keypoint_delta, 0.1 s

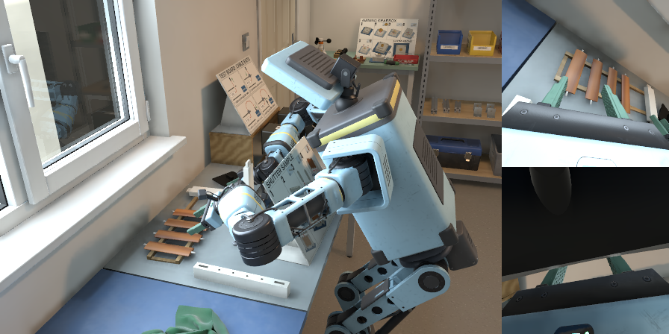R -120 866 1683, -84 50 23, -26 0 -96, 66. L -201 785 1302, -73 60 33, 19 -28 94, 63. Base. Camera 914, -1 42 91, 100 3 0

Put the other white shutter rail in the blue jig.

R500500500 L506538485500483512477470515 B500500500
